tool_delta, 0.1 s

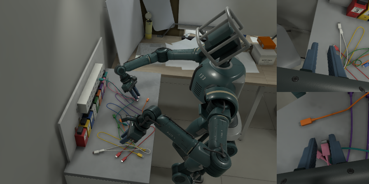R 11 1134 1276, 53 81 -24, -42 0 -91, 25. L -50 914 741, -56 82 7, 13 0 99, 20. Base. Camera 1175, 1 65 76, 100 -2 0

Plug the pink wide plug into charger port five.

R500500502500498500500 L500500500 B500500500
